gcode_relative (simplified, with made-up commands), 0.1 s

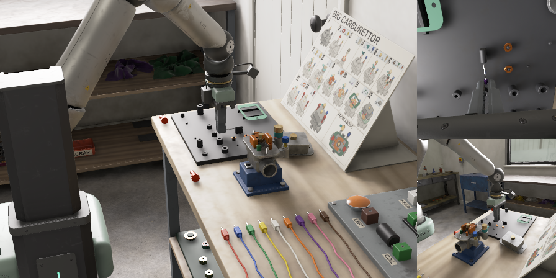R 280 -450 885, 0 0 -100, -100 0 0, 4. Camera -1285 -23 1649, 87 -22 -44, -26 -96 -3

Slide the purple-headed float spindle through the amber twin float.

G91 G1 X-1.7 Y0.0 Z5.2 A0.2 B0.3 C0.0 S5.0
